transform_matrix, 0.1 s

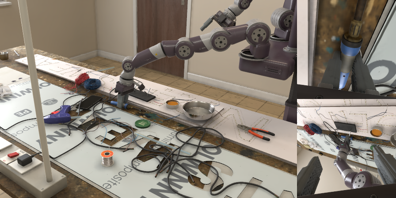R 333 107 336, 48 52 -70, -86 11 -50, 90. L 585 508 16, 17 9 -98, -5 100 8, 22. Camera -441 1611 743, 56 -72 -42, -79 -61 0
right matrix: 0.183 -0.857 0.483 0.333 -0.845 0.114 0.523 0.107 -0.503 -0.503 -0.703 0.336; gripper: 0.090
left matrix: -0.983 -0.053 0.173 0.585 -0.038 0.995 0.088 0.508 -0.177 0.080 -0.981 0.016; gripper: 0.022

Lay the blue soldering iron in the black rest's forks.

right matrix: 0.183 -0.856 0.483 0.333 -0.845 0.114 0.523 0.107 -0.503 -0.503 -0.702 0.336
left matrix: -0.983 -0.053 0.174 0.585 -0.038 0.995 0.091 0.508 -0.178 0.083 -0.981 0.015; gripper: 0.000
